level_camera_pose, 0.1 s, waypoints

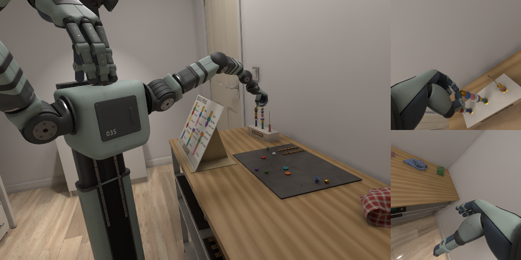R -148 15 372, 0 100 0, 70 0 -71, 81, tips 13 -10 103, 18 89 104, 3 90 105, -11 90 102. L 337 313 1383, 0 100 0, -87 0 -50, 0, tips 15 -32 89, 16 -45 90, 5 -37 62, -8 -34 55. Base. Camera 482, -3 28 96, 100 9 0
R463504343500600500570500429081t500500500i500500500m500500500r500500500 L584578596500600500413500450000t500500500i500500500m500500500r500500500 B500500500

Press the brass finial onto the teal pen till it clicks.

L584579596501600500414500449000t500501501i499497501m500500501
